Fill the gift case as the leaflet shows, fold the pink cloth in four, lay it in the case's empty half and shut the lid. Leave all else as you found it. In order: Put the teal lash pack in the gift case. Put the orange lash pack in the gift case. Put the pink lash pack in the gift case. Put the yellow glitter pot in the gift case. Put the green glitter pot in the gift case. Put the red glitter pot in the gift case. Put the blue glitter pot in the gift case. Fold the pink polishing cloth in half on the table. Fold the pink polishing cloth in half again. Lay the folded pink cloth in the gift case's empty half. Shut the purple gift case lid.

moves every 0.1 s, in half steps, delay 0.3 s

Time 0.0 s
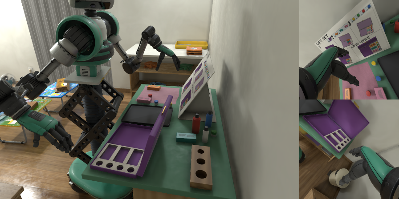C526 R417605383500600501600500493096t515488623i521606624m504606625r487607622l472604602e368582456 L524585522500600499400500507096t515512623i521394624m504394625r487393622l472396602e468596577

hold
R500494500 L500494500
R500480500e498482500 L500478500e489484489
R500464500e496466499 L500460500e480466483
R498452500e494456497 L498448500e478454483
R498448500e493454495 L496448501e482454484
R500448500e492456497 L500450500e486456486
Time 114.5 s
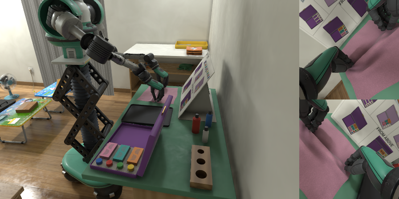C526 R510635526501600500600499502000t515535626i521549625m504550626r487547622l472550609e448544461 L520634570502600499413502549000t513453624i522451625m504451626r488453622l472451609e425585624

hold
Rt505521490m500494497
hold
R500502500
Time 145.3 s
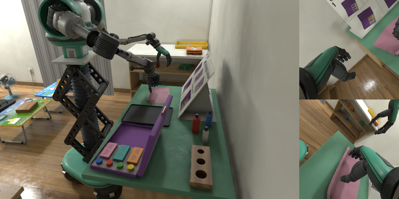C526 R502628551510599498519500598080t515499624i521594626m504594625r488595621l473594608e452543466 L525607612499600501409499540051t514487624i521421626m504421625r488420621l473418609e427570656

hold
R510502497
R521504495
R523510493
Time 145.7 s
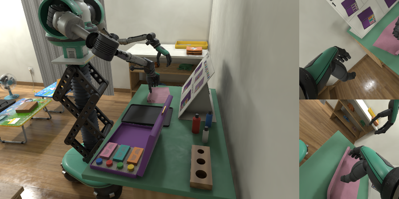C526 R502628551510599498519500598080t515499624i521594626m504594625r488595621l473594608e452543466 L525607613499600501409499540051t514487624i521421626m504421625r488420621l473418609e427570656

R519514494
R510516497
R502512498
R500506498
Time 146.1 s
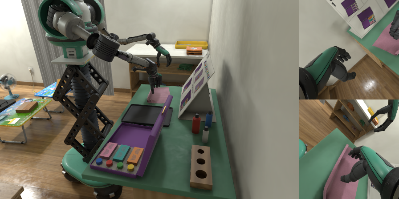C526 R506630550510599498519500598080t515499624i521594626m504594625r488595621l473594608e452545468 L525607612499600501409499540051t514487624i521421626m504421625r488420621l473418609e427570656

hold
hold
R500502500
R500510500
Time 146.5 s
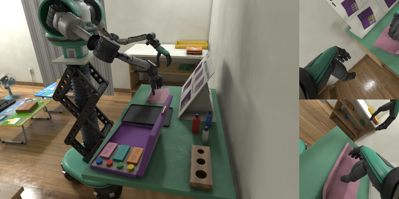C526 R507632550510599498519500598080t515499624i521594626m504594625r488595621l473594608e452546469 L525607612499600501409499540051t514487624i521421626m504421625r488420621l473418609e427570656

R500516500
R500514500
R500508500
hold
R502502500
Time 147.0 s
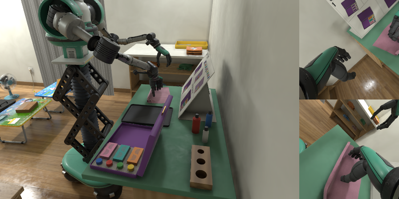C526 R507635550510599498519500598080t515499624i521594626m504594625r488595621l473594608e452547470 L525607612499600501409499540051t514487624i521421626m504421625r488420621l473418609e427570656

hold
R500502500
Rt500501500
hold
